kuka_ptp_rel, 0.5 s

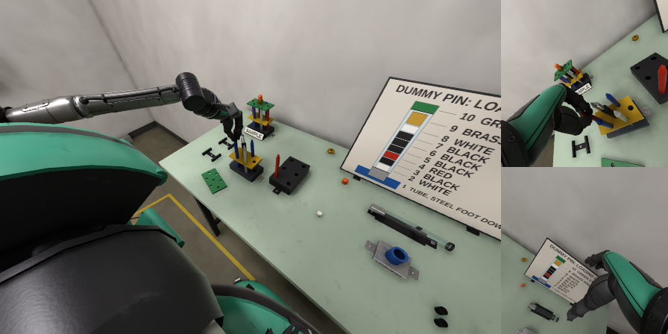R joints 123 25 -78 72 -100 96 -134, 564 -88 1314, 0 0 -100, 100 0 0, 96, tips 15 -12 123, 21 106 124, 4 106 125, -13 107 122, -28 104 102. L joints 81 103 -81 129 64 -53 40, 419 398 995, 4 4 -100, -100 -8 -4, 0, tips 16 -38 124, 24 -52 125, 6 -54 126, -10 -43 56, -22 -42 51. Torso joints 283. Base. Head 39 43. Camera 101 52 1338, 51 45 -73, 62 -78 -5

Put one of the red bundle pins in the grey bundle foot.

L: PTP_REL {A1 -0.59, A2 -0.10, A3 -0.63, A4 -0.10, A5 -1.02, A6 0.90, A7 0.59}
L: GRIP(0.3)
